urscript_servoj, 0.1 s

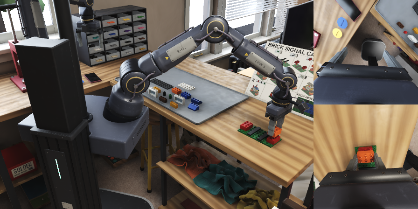R joints 64 42 -27 64 17 59 36, 169 -744 59, 0 0 -100, -83 56 0, 46. L joints -20 17 -9 98 -18 71 18, 433 185 269, 0 0 -100, 0 -100 0, 110. Torso joints 529. Base. Camera -863 -585 700, 84 27 -48, 29 -96 -3
servoj([1.1159, 0.7286, -0.4701, 1.1102, 0.3045, 1.0216, 0.6217]) # right
rq_move(148) # right
servoj([-0.3501, 0.2966, -0.1504, 1.7025, -0.3161, 1.2360, 0.3227]) # left
rq_move(0) # left
set_torso([0.529])
set_base([0.000, 0.000, 0.0000])

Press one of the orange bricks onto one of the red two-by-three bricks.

servoj([1.1206, 0.7386, -0.4674, 1.1052, 0.3070, 1.0121, 0.6170]) # right
rq_move(170) # right
set_base([0.000, 0.000, -0.0001])
